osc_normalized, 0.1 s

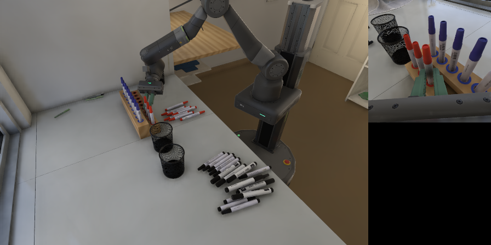R 654 -271 912, 70 51 -50, 59 -81 0, 12. Base. Camera 1084 435 1503, -51 -56 -65, -71 70 -4

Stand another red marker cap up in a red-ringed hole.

[0.000, 0.000, -0.011, 0.000, 0.000, 0.000, 0.99, 0.000, 0.000, 0.000]
